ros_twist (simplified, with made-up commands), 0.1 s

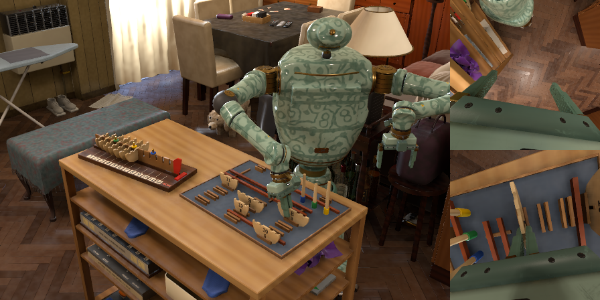R 600 -188 38, 21 20 -96, 69 -72 0, 6. L 371 235 95, 0 0 -100, 0 100 0, 110. Base. Camera 1999 -391 1016, -88 -1 -47, 0 100 -1

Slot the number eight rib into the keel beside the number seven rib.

right_twist: {linear: {x: 0.002, y: -0.004, z: 0.043}, angular: {x: 0.00, y: 0.00, z: 0.00}}
right_gripper: {position: 0.000}
left_twist: {linear: {x: 0.000, y: 0.000, z: 0.000}, angular: {x: 0.00, y: 0.00, z: 0.00}}
left_gripper: {position: 0.110}
cmd_vel: {linear: {x: 0.000, y: 0.000}, angular: {z: 0.00}}
